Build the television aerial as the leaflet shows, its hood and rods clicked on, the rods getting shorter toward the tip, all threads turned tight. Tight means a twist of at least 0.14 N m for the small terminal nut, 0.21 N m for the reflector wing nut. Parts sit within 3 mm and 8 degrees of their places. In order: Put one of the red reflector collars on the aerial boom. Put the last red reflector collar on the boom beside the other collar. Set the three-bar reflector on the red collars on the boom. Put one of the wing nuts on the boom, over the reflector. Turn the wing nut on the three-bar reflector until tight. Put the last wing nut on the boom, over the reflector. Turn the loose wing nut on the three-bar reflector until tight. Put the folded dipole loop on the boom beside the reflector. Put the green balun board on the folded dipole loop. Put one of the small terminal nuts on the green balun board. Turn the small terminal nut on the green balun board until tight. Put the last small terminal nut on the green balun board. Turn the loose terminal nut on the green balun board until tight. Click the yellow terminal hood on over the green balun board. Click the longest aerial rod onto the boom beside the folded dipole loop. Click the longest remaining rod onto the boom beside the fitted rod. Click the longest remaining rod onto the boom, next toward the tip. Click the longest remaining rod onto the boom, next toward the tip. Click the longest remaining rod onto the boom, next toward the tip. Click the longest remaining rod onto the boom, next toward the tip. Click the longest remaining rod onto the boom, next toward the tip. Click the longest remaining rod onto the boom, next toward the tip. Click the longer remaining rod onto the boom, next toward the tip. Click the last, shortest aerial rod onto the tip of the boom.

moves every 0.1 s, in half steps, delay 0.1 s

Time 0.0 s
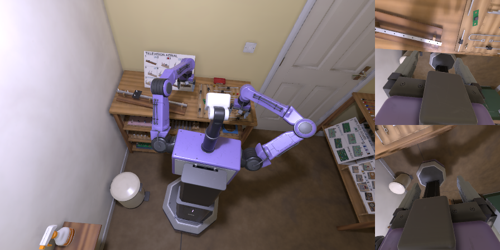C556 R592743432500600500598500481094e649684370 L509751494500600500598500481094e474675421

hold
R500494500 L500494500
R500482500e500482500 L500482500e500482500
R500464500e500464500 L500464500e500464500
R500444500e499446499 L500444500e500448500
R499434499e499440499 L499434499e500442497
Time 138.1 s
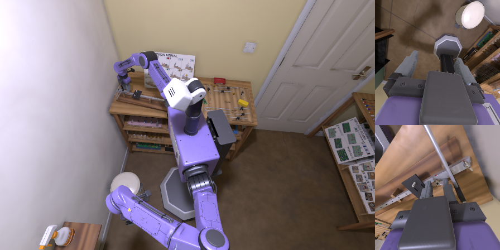C556 R394781517500600500416500554029e451678478 L449730286500600500474500597094e523664249

R500516500
hold
hold
hold
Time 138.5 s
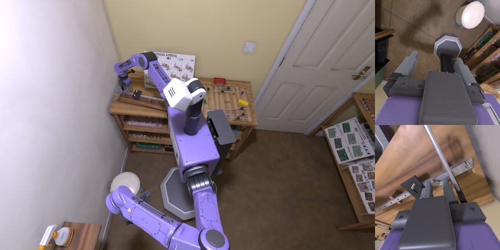C556 R394783517500600500416500554029e451680479 L449730285500600500474500597094e523664249

hold
R500504500500546500500
R500504500500590500500
R500504500500628500500
R500504500500644500500
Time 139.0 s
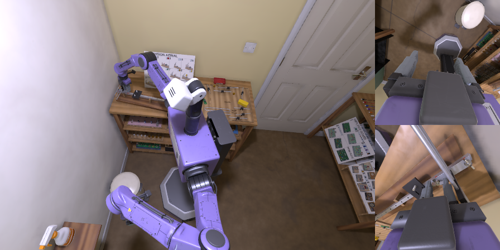C556 R394783517500600500433500574029e448679476 L449730286500600500474500597094e523664249

R500504500500650500500
R500504500500652500500
R500504500500652500500
R500504500500650500500
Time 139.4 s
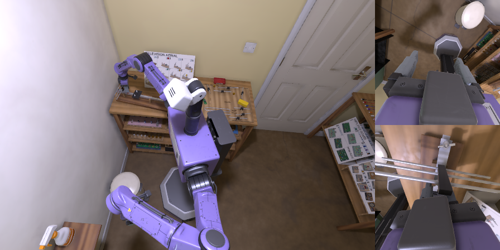C556 R394783517500600500506500600029e443678471 L449730286500600500474500597094e523664249

R500504500500650500500
R500504500500652500500
R500504500500652500500
R500504500499652499500
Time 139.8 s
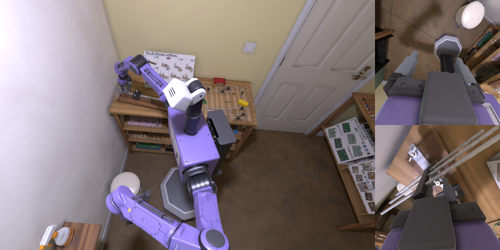C556 R394783517500600500569500572029e439679466 L449730286500600500474500597094e523664249

R500504500499652499500
R500504500499652499500
R501504499500652500500
R501504499500652500500
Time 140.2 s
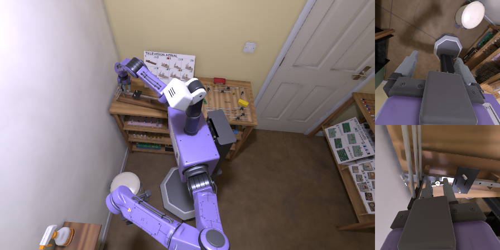C556 R394783517500600500600500498029e435680462 L449730286500600500474500597094e523664249

R501504499500650500500
R501504499499650499500
R501504499499650499500
R500504500499644499500
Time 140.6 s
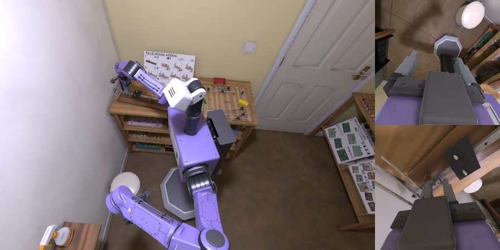C556 R394783517499600500568500426029e432682458 L449730286500600500474500597094e523664249

R500504500499608499500
hold
hold
hold
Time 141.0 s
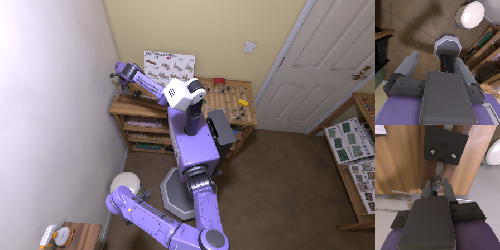C556 R394783517500600500509500400029e429684455 L449730285500600500474500597094e523664249

R500504500500504500500
hold
hold
hold
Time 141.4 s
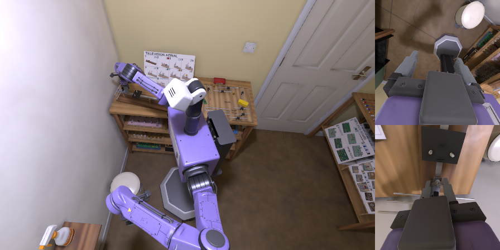C556 R394783517500600500507500400029e429684455 L449730285500600500474500597094e523664249

R500504500499500499510
R500504500499500499506
hold
hold
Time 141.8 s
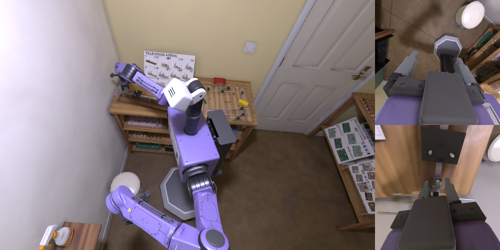C556 R394784517500600500507500400035e429684455 L449730286500600500474500597094e523664249

hold
hold
hold
R500500500500452500500e501498501
R500498500500406500500
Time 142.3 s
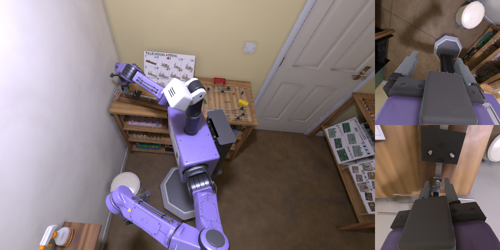C556 R394784517500600500507500400035e429684455 L449730286500600500474500597094e523664249

R500498500500366500500
R500496500501350501500
R500496500500344503500
R500498500499342501500e521484522
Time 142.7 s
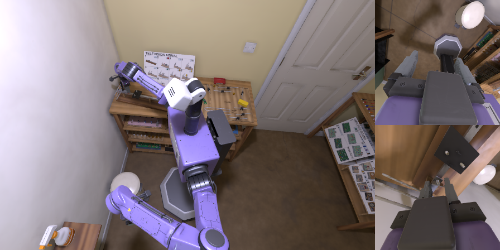C556 R394784517500600500561500420035e431683457 L449730286500600500474500597094e523664249

R500498500500342500500
R500500500500342500500
R500500500500342500500
R501500499500342500500
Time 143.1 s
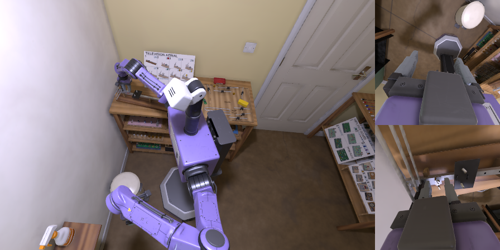C556 R394783517500600500600500505035e435680462 L449730286500600500474500597094e523664249

R500500500500342500500
R500500500500342500500
R500500500500342500500
R500500500500342500500
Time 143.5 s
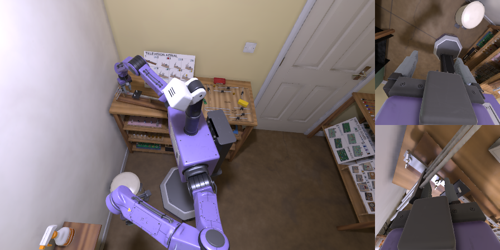C556 R394783517500600500562500579035e440678468 L449730286500600500474500597094e523664249

R500500500500344500500
R500498500500344500500
R499498499500344500500
R500500500500342500500
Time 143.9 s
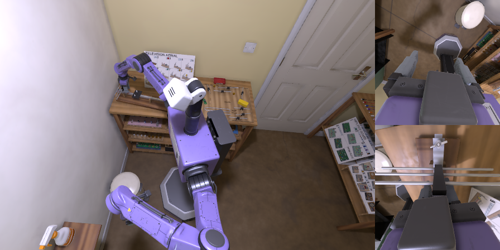C556 R394783517500600500492500600035e444678472 L449730286500600500474500597094e523664249

R500500500500342500500
R500500500499342501500
R500500500499342501500
R500500500499350501474
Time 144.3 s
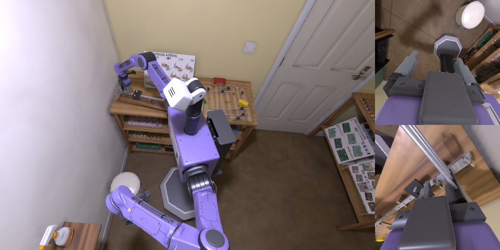C556 R394783517500600500413501550035e452680480 L449730286500600500474500597094e523664249

R500500500501390501500
hold
hold
hold
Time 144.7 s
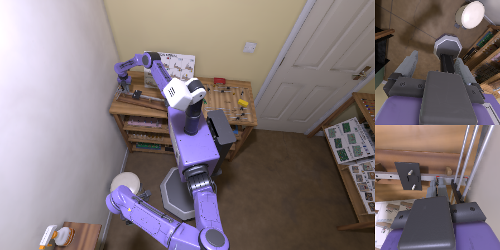C556 R394783517500600500400500496008e455682483 L449730286500600500474500597094e523664249

R500500500500498500500
hold
hold
hold
R501500499500548500500
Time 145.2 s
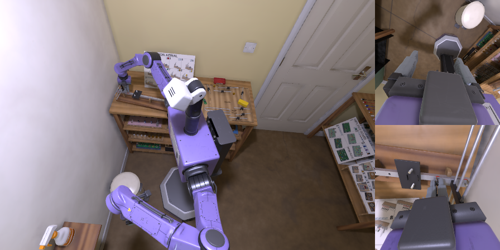C556 R394783517500600500400500493008e455682483 L449730286500600500474500597094e523664249

R501500499500594500500
R501500499500634500500
R500498500500648500500
R500498500500652500500
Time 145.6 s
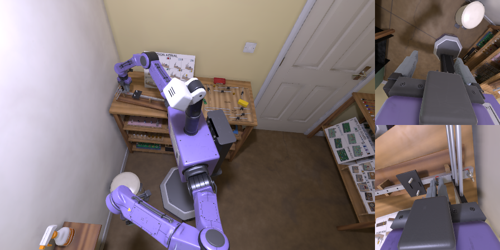C556 R394783517500600500408500539008e453680481 L449730286500600500474500597094e523664249

R500498500499654499500
R500498500499654499500
R500500500499654499500
R500500500501654499500
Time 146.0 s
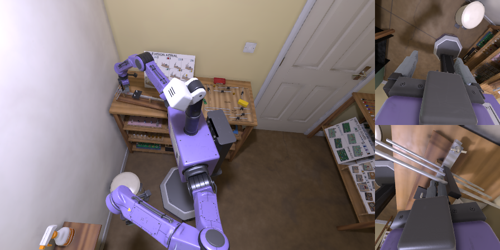C556 R394783517500600499467500595008e446678475 L449730286500600500474500597094e523664249

R500500500501654499500
R500500500501656499500
R500500500500656500500
R500500500500656500500
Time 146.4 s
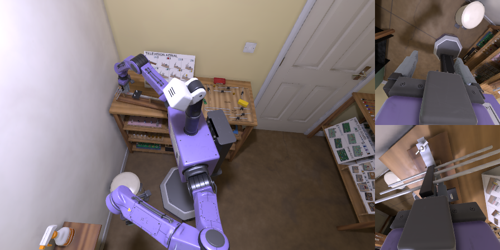C556 R394783517500600500558500582008e439678467 L449730286500600500474500597094e523664249

R500500500500654500500
R500500500500654500500
R500500500500654500500
R500500500500654500500
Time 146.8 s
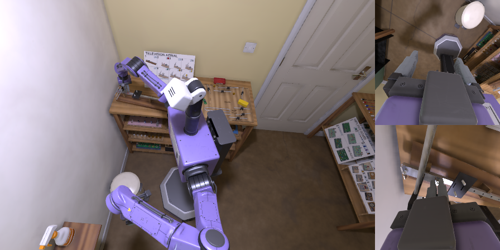C556 R394783517500600500599500511008e435680462 L449730286500600500474500597094e523664249

R500498500501654499500
R500498500501654499500
R500498500501656499500
R500500500500656500500
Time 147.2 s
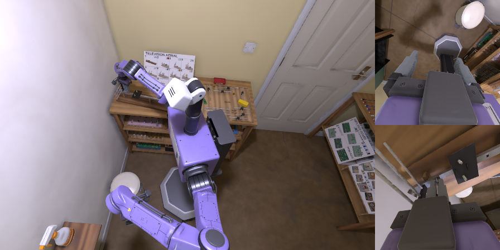C556 R394783517500600500581500442008e432681459 L449730286500600500474500597094e523664249

R500500500500648500500
R500500500500608500500
R500500500500562500500
hold
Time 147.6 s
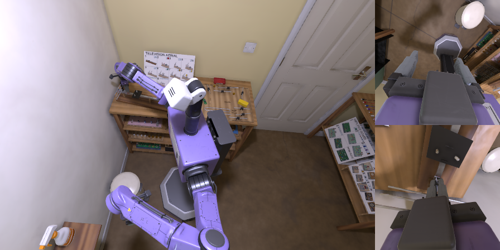C556 R394783517500600500522500402008e430684456 L449730286500600500474500597094e523664249

hold
hold
hold
R500500500500536500500e492508489
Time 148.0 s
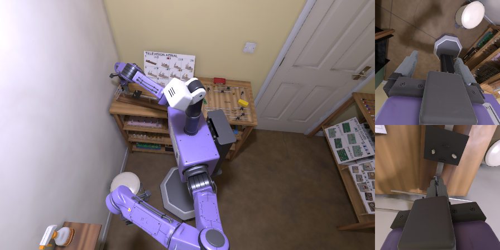C556 R394783517500600500515500401008e430684455 L449730286500600500474500597094e523664249

R500500500500574500500
R500500500500604500500
R500500500500610500500
R500500500500582500500
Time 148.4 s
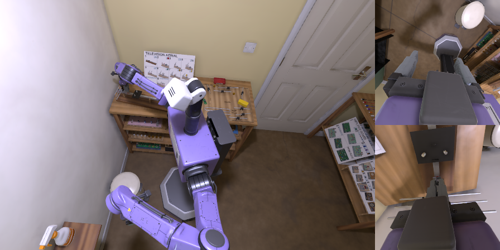C556 R394783517500600500479500402008e428685454 L449730286500600500474500597094e523663249

R500500500500548500500
hold
hold
hold
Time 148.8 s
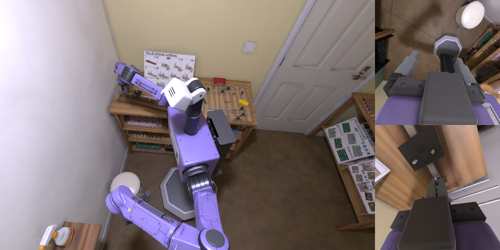C556 R394783517500600500452500412008e428686453 L449730286500600500474500597094e523663249

hold
R500500500500450500527
R500500500500400500500
R500500500500358500500e511488514
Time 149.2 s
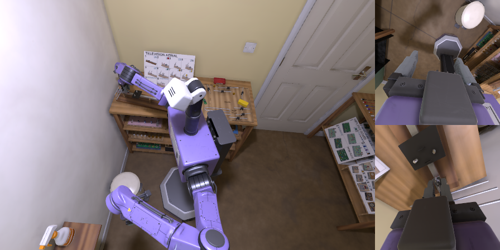C556 R394783517500600500462500408033e428686453 L449730286500600500474500597094e523663249

R500500500500342500500
R500500500500338500500
R500500500500336500500
R500500500500334500500
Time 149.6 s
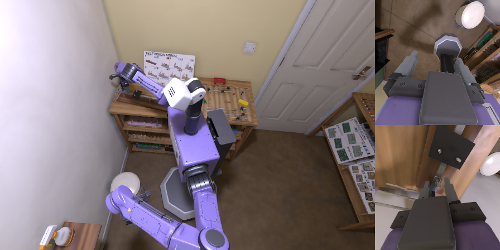C556 R394783517500600500543500410035e430684456 L449730286500600500474500597094e523663249

R500500500499334501500
R501500499499334501500e521486524
R501500499499336501500
R500500500500336500500
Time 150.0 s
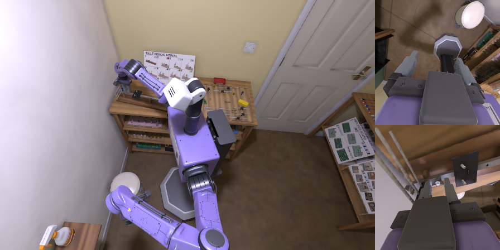C556 R394784517500600500597500478035e433681460 L449730286500600500474500597094e523663249

R500500500501336501500
R500500500500334500500
R500500500500342500474
R500498500500384500500
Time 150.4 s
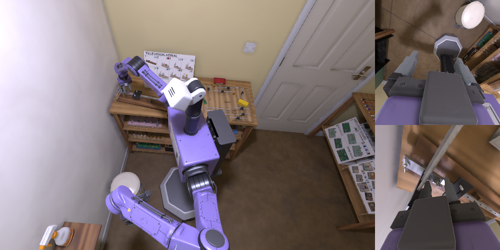C556 R394784517500600500578500562035e437679465 L449730286500600500474500597094e523664249

hold
R500498500500472500500
hold
R500500500500498500500
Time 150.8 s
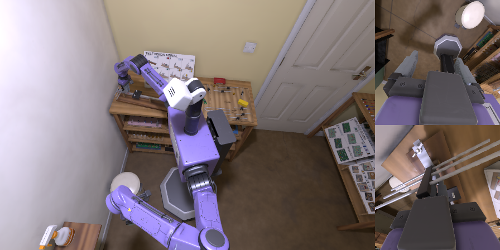C556 R394783517500600500548500588008e440678468 L449730286500600500474500597094e523664249

hold
hold
R500500500500546500500
R501500499500592500500
R501500499500630500500
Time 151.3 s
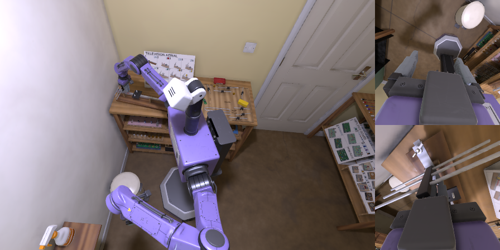C556 R394783517500600500556500583008e439679467 L449730286500600500474500597094e523664249

R500500500500646500500
R500500500500650500500
R500500500500652500500
R500500500500652500500
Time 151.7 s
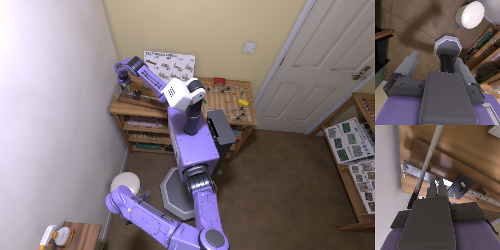C556 R394784517500600500596500530008e436680463 L449730286500600500474500597094e523664249

R500500500500654500500
R500500500500654500500
R500500500501654499500
R500500500500652500500e476520473
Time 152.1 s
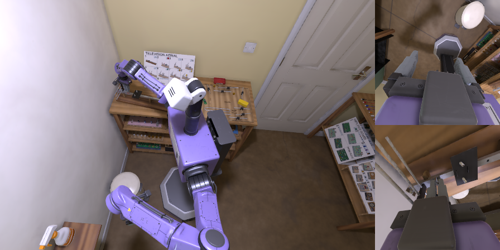C556 R394784517500600500580500441008e432682458 L449730286500600500474500597094e523664249

R500500500500652500500
R500500500500652500500
R500500500500644500500
R500500500500606500500
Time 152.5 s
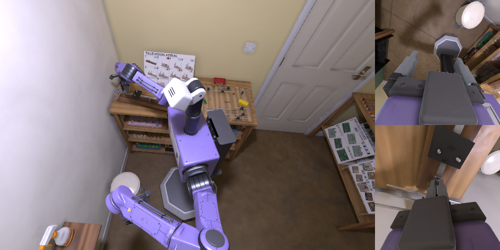C556 R394784517500600500511500401008e429685454 L449730286500600500474500597094e523664249

R500500500500562500500
hold
hold
hold
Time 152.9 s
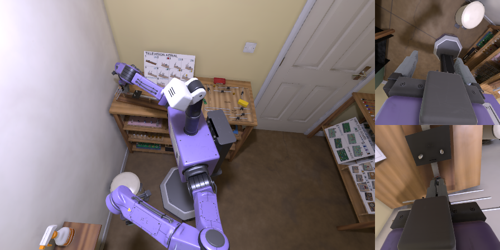C556 R394784517500600500475500403008e428685454 L449730286500600500474500597094e523664249

hold
R500500500500450500527
R500500500500400500500
R500500500500358500500e511488514
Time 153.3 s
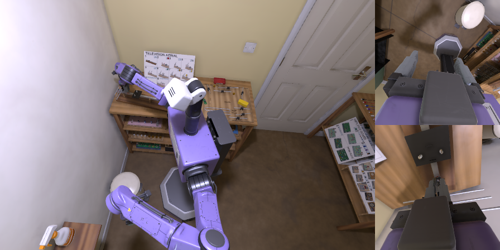C556 R394784517500600500478500402029e428685454 L449730286500600500474500597094e523664249

R500498500500342500500
R500500500500338500500
R500500500500336500500
R500500500500334500500
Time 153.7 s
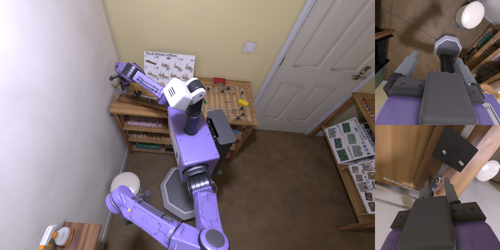C556 R394784517500600500554500416035e430683456 L449730286500600500474500597094e523663249

R500500500500334500500
R500500500500334500500
R500498500500334500500e522488526
R500498500499336501500
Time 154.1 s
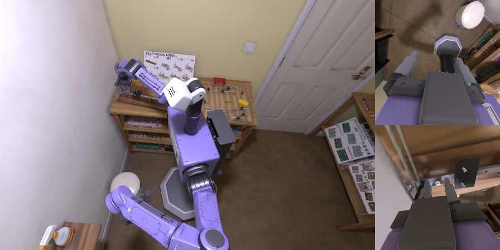C556 R394784517500600500600500490035e434681461 L449730286500600500474500597094e523663249

R501500499500336500500
R500500500500336500500
R500500500500342500474
R500500500500384500500
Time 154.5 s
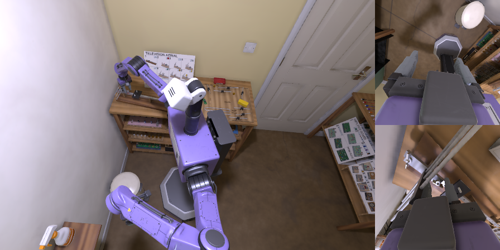C556 R394784517500600500570500572035e438679466 L449730286500600500474500597094e523664249

hold
R500500500500472500500
hold
hold
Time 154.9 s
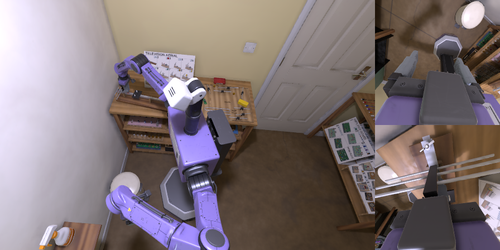C556 R394784517500600500526500597008e441678469 L449730286500600500474500597094e523664249

hold
hold
R501500499500550500500
R501500499500600500500
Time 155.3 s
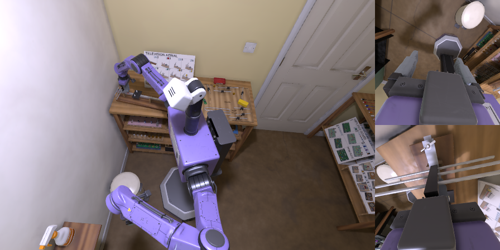C556 R394784517500600500529500596008e441679469 L449730286500600500474500597094e523664249

R500498500500642500500
R500498500500656500500
R500498500500662500497
R500500500500662500500
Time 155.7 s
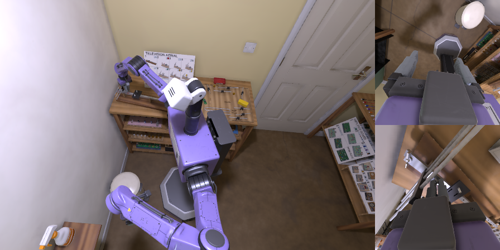C556 R394784517500600500588500547007e437679464 L449730286500600500474500597094e523664249

R500500500500664500500
R500500500500664500503
R500500500501664499500
R500500500501664499500
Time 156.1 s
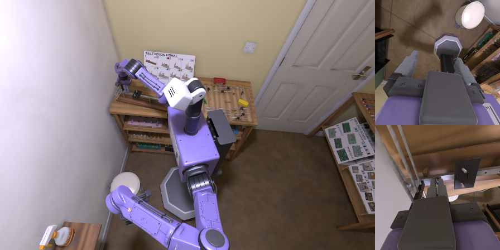C556 R394784517500600500592500461007e433681459 L449730286500600500474500597094e523663249

R500500500500664500500e476518470
R500500500500664500500
R500500500500664500500
R500500500500656500500
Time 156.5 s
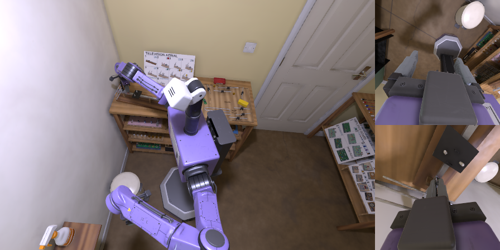C556 R394784517500600500538500407007e430683456 L449730286500600500474500597094e523663249

R500500500500614500500
R500500500500566500500
hold
hold
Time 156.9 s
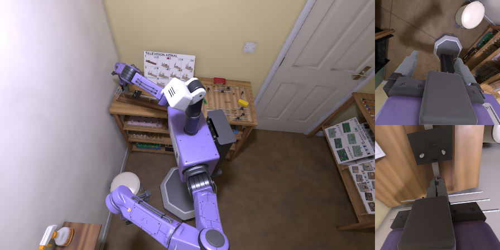C556 R394784517500600500478500402007e428685454 L449730286500600500474500597094e523663249

hold
hold
R500500500500450500528
R500500500500400500500e507494507
